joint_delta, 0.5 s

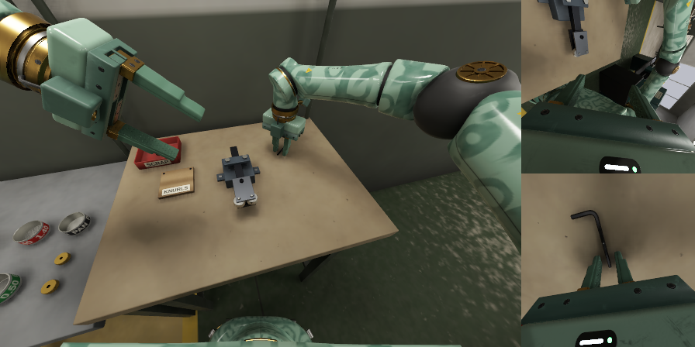R joints 111 9 -109 63 -103 94 -124, 607 -62 12, 0 -1 -100, -55 -83 1, 24. L joints 97 60 -53 127 -80 82 -132, 384 113 242, 1 -76 -65, 1 -65 76, 80. Torso joints 240. Base. Camera 186 0 390, 65 0 -76, 0 -100 0

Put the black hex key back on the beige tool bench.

R578516511540522564489534 L500500500500500500500500 B500500500
